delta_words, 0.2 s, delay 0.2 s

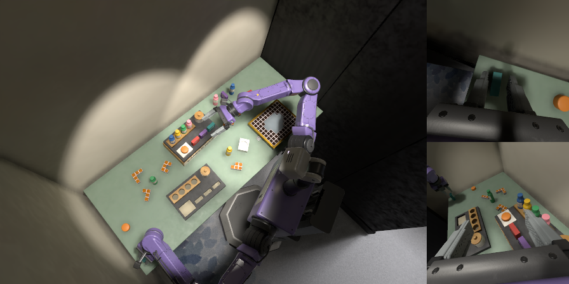R 37 1185 553, -79 45 -43, -42 11 90, 94. L -253 1362 -41, -30 89 -35, -76 0 65, 35. Base. Camera 1444, 4 93 37, 100 -5 0

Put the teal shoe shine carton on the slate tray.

R right 0 L down 31 tipaway 0 close 6 B500500500
